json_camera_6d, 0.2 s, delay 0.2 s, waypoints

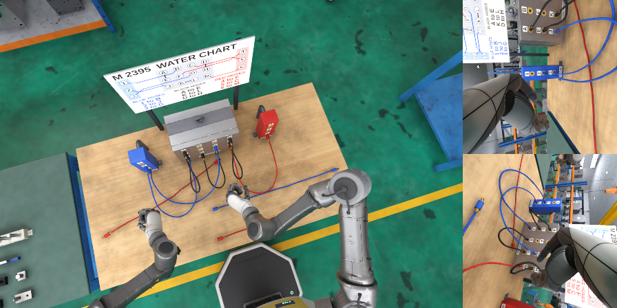R 36 139 1144, 20 -56 81, -96 -26 6, 14, tips 15 29 134, 17 72 136, 7 47 80, -11 43 71. L -365 266 1109, -77 9 63, -8 97 -24, 13, tips 15 -30 134, 16 -72 135, 7 -47 80, -11 -43 71. Base. Camera 1350, 1 -24 -97
{"right": {"position": [0.036, 0.139, 1.144], "rotation": [-0.178, 0.789, 0.588, -0.963, -0.264, 0.062], "gripper": 0.014, "thumb": [0.015, 0.029, 0.134], "index": [0.017, 0.072, 0.136], "middle": [0.007, 0.047, 0.080], "ring": [-0.011, 0.043, 0.071]}, "left": {"position": [-0.365, 0.266, 1.109], "rotation": [0.633, 0.235, 0.737, -0.079, 0.968, -0.240], "gripper": 0.013, "thumb": [0.015, -0.030, 0.134], "index": [0.016, -0.072, 0.135], "middle": [0.007, -0.047, 0.080], "ring": [-0.011, -0.043, 0.071]}, "base": [0.000, 0.000, 0.000]}

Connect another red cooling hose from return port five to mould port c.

{"right": {"position": [0.035, 0.140, 1.143], "rotation": [-0.175, 0.787, 0.591, -0.963, -0.260, 0.062], "gripper": 0.014, "thumb": [0.016, 0.029, 0.134], "index": [0.017, 0.072, 0.136], "middle": [0.007, 0.047, 0.081], "ring": [-0.011, 0.043, 0.071]}, "left": {"position": [-0.366, 0.268, 1.109], "rotation": [0.634, 0.234, 0.737, -0.079, 0.968, -0.239], "gripper": 0.014, "thumb": [0.015, -0.030, 0.134], "index": [0.016, -0.073, 0.135], "middle": [0.007, -0.047, 0.078], "ring": [-0.011, -0.044, 0.071]}, "base": [0.000, 0.109, 0.001]}
